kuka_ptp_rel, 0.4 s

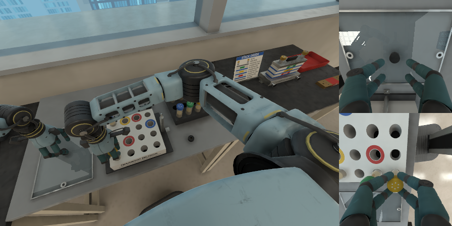R joints 81 5 -93 93 -99 86 97, 377 74 120, 0 0 -100, -99 13 0, 6, tips 19 -11 130, 19 11 130, -19 12 130, -19 -13 130. L joints 96 45 -119 84 -83 65 28, 523 271 68, 0 0 -100, 99 -15 0, 43, tips 19 29 131, 19 -30 131, -19 -30 131, -19 30 131. Torso joints 740. Base. Camera 120 -31 610, 53 -27 -81, -45 -89 0

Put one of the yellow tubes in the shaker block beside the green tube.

R: PTP_REL {A1 1.60, A2 0.48, A3 1.70, A4 0.99, A5 1.68, A6 1.76, A7 0.19}
R: GRIP(24.6)
R: SET_thumb({thumb_x 0.0, thumb_y -19.3, thumb_z 3.6})
R: SET_index({index_x 0.0, index_y 23.4, index_z 5.6})
R: SET_middle({middle_x 0.0, middle_y 22.8, middle_z 5.5})
R: SET_ring({ring_x 0.0, ring_y -21.2, ring_z 4.6})
L: GRIP(43.5)
